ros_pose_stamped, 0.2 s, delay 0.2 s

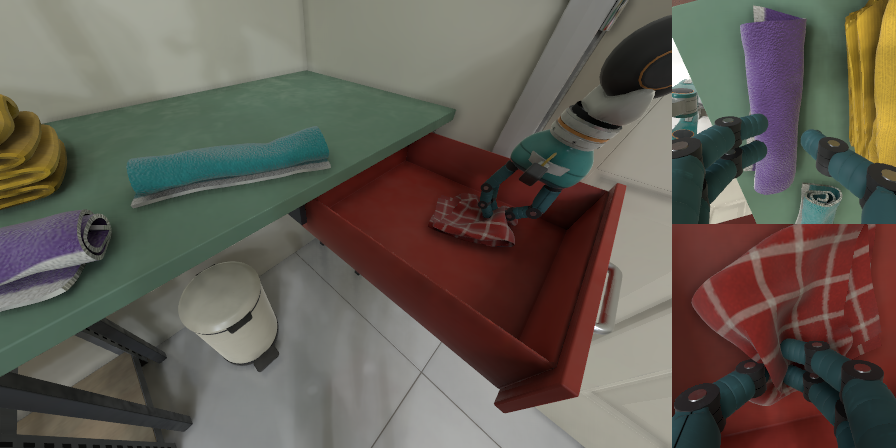R 391 -399 764, 17 8 -98, 90 40 19, 0, tips 0 -12 147, 12 5 146, -12 4 147. L 374 297 998, 10 2 -100, 98 15 10, 25, tips 0 22 145, 12 -20 146, -12 -20 147. Base. Head -18 45. Camera 185 -25 1040, 67 -22 -71, -31 -95 0
right_pose: {position: {x: 0.3911, y: -0.3988, z: 0.7641}, orientation: {x: 0.541, y: 0.835, z: 0.081, w: 0.051}}
right_gripper: {position: 0.0000}
right_thumb: {thumb_x: 0.0000, thumb_y: -0.0117, thumb_z: 0.1471}
right_index: {index_x: 0.0115, index_y: 0.0050, index_z: 0.1463}
right_middle: {middle_x: -0.0115, middle_y: 0.0044, middle_z: 0.1475}
left_pose: {position: {x: 0.3740, y: 0.2966, z: 0.9983}, orientation: {x: 0.649, y: 0.759, z: 0.038, w: 0.032}}
left_gripper: {position: 0.0246}
left_thumb: {thumb_x: 0.0000, thumb_y: 0.0216, thumb_z: 0.1454}
left_index: {index_x: 0.0115, index_y: -0.0199, index_z: 0.1462}
left_middle: {middle_x: -0.0115, middle_y: -0.0203, middle_z: 0.1465}
base: {forward: 0.0000, left: 0.0000, turn_left: 0.000}
head: {pan: -0.316, tilt: 0.785}

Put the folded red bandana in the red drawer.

right_pose: {position: {x: 0.3842, y: -0.4024, z: 0.7552}, orientation: {x: 0.542, y: 0.836, z: 0.073, w: 0.044}}
right_thumb: {thumb_x: 0.0000, thumb_y: 0.0065, thumb_z: 0.1382}
right_index: {index_x: 0.0115, index_y: -0.0051, index_z: 0.1417}
right_middle: {middle_x: -0.0115, middle_y: -0.0085, middle_z: 0.1416}
left_pose: {position: {x: 0.3742, y: 0.2967, z: 0.9979}, orientation: {x: 0.649, y: 0.759, z: 0.038, w: 0.032}}
left_gripper: {position: 0.0243}
left_thumb: {thumb_x: 0.0000, thumb_y: 0.0211, thumb_z: 0.1453}
left_index: {index_x: 0.0115, index_y: -0.0200, index_z: 0.1461}
left_middle: {middle_x: -0.0115, middle_y: -0.0209, middle_z: 0.1465}
base: {forward: 0.0001, left: 0.0000, turn_left: 0.000}
